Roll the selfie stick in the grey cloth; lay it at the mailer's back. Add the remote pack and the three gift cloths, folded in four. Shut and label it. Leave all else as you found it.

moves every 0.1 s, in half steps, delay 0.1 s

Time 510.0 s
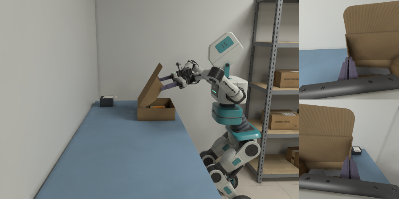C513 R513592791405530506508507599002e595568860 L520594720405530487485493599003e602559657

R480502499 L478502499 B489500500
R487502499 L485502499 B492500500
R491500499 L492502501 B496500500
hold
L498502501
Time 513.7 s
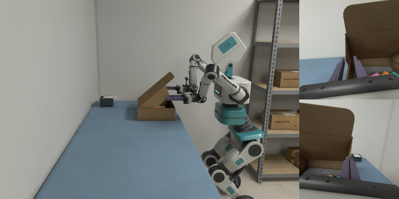C513 R524606792400498502502507600002e600552840 L529610719400499491491493599035e599556673

L511520500496500489500
L519524499496500482500
L522526496494502477497
L523522492494506472500
L522514484498510471500
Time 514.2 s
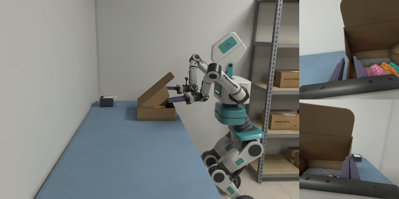C513 R524606792400498502502507600002e600552840 L534616718402516493493500600032e603554668

L521508475500512470500e568502402
L517504470500514472496e575524385
L508496469500522477500e585546383
L503490469498528484500e593562387
L501482468498530488500e595570405
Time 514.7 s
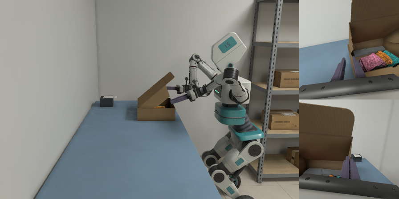C513 R524606792400498502502507600002e599552840 L538616710408539510511501599028e625562639

L499476468498530488496e588568427
L499470473497532486500e573558450
L499466479498532488496e552546468
L498464488497532491500e530538478
L497466492495532493500e514530486
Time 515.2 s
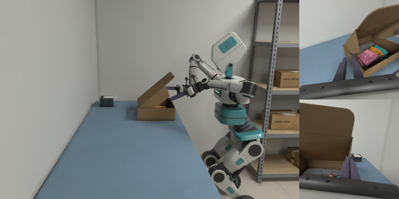C513 R524606792400498502502507600002e599552840 L537607703420548535539500592020e643577625

L499464496496532495500e504522492
L499460498496534495496e494514496
L499458498496534495500e485504501
L500456500497534497496e479496506
L501454504497534497500e472488510
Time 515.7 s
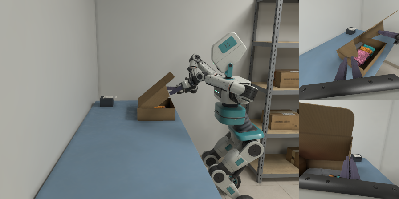C513 R524606792400498502502507600002e599552840 L537595702436553556566500575012e640580625

L500450504497532497497
L498440507494532496500
L496430512492532495500
L494424517492532495500
L494426517492530496497
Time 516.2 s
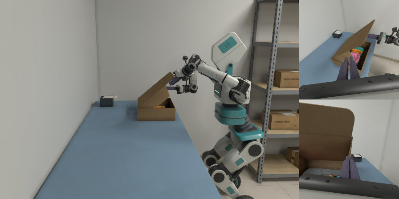C513 R524606792400498502502507600002e599552840 L536577704459559569586500551007e627569633

L492444520492530496500
L492466524492528496500
L489486534493522498500
L485496542495514498500e463478545
L484502550495512498500
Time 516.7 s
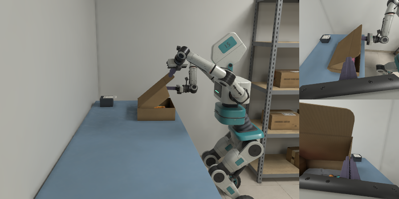C513 R524606792400498502502507600002e599552840 L534569713478565573596500529000e613561648

L483502557494512500500
L484504559494514500500
L488504554495514498500
L490504542495512498500
L495504527494512500500
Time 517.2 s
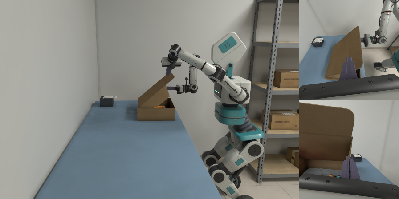C513 R524606792400498502502507600002e599552840 L530569728489569571599500516000e602558663

L503510514
L510516505500502500500
L515518499
L513516500500500500500
L508508499
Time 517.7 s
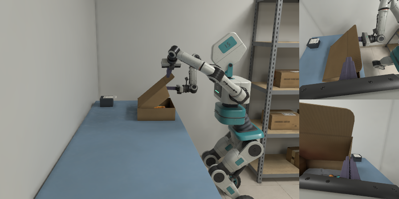C513 R524606792400498502502507600002e599552840 L533573729491570570599500513000e603559661

hold
hold
hold
L503502501
L504506500500498500500
L508508499500496500500
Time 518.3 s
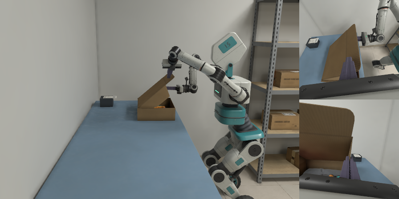C513 R524606792400498502502507600002e599552840 L534574729490570570599500513000e604559659

L511510500500494500500
L511510502502492499500
L511512500502492499500
L511512500500492500500e520498480
L511514500500492500500e521496482
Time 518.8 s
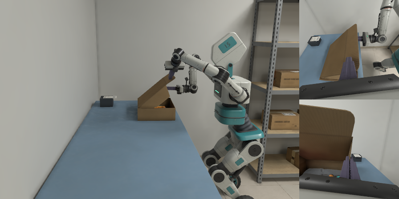C513 R524607792400498502502507600002e599552840 L537577730485570570598501521000e609560653

L511516500502494499500
L510518498502494499500
L508520499499492498500
L506522500499492498500
L504524500500492500500
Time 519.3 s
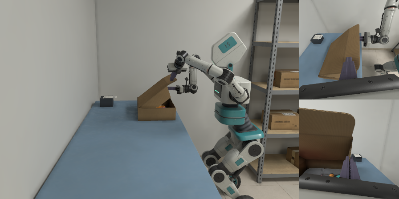C513 R524607792400498502502507600003e599552840 L539580730479568570596500528000e614561647

L502526499500492500500
L500526500500490500500
L498528501502490499500
L498528501502490499500
L496528501503490501500
